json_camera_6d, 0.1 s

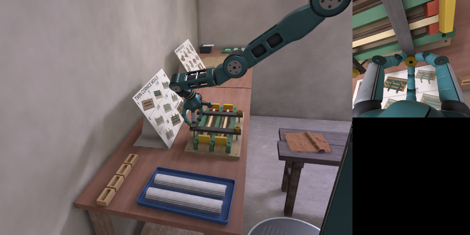R 84 33 1217, 7 88 47, -87 28 -39, 22, tips 0 -19 151, 16 9 150, -17 10 151. Base. Camera 701, -8 -88 -47
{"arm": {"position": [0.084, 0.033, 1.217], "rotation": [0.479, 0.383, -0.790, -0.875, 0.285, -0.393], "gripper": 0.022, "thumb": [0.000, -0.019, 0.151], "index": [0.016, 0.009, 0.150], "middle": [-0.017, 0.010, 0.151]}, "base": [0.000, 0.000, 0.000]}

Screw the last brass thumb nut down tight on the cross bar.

{"arm": {"position": [0.085, 0.031, 1.217], "rotation": [0.514, 0.371, -0.773, -0.854, 0.300, -0.424], "gripper": 0.016, "thumb": [0.000, -0.019, 0.151], "index": [0.016, 0.009, 0.151], "middle": [-0.017, 0.010, 0.151]}, "base": [0.000, 0.000, 0.000]}
